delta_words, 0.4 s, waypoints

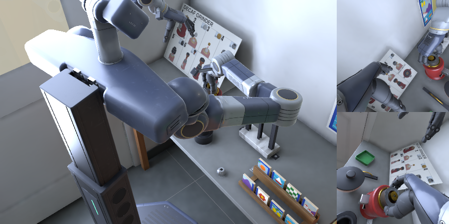R 87 1035 1128, 0 100 -1, -24 1 97, 52, tips 15 12 125, 24 78 125, 7 80 125, -10 40 63, -22 40 57. L -29 887 1280, 0 100 0, -97 0 -26, 96, tips 15 12 123, 21 -106 124, 4 -106 125, -13 -107 122, -28 -104 102. Base. Camera 1981, -6 72 69, 100 8 0

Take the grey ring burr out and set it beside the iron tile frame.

R up 35 close 15t501521497i499488499m499488498r500500495l500501497 L down 1 away 1 B500501500
